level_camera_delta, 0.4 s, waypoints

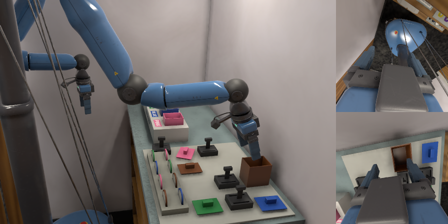R 287 498 858, 33 94 7, 20 0 -98, 80. L -387 552 1315, 0 100 0, 44 0 -90, 94. Base. Camera 617, 1 40 92, 100 -2 0

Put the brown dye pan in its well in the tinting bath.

R520506472500500500500 L500500500 B500500500
